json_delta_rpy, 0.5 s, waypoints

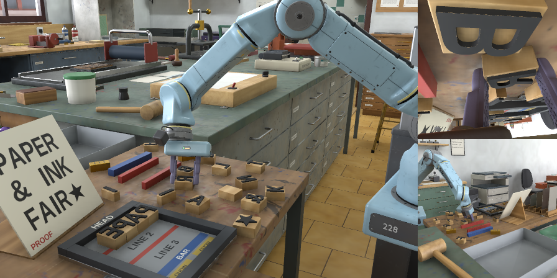R 421 -467 20, 34 23 -91, -53 85 1, 41. Base. Camera 1044 132 388, -74 -60 -30, -63 78 0

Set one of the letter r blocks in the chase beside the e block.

{"arm": {"position": {"x": 7.8, "y": 1.4, "z": 27.8}, "rotation": {"roll": 0.0, "pitch": 0.0, "yaw": -0.5}, "grip": 0.49}, "base": {"forward": -0.1, "left": 0.0, "turn_left": 0.0}}
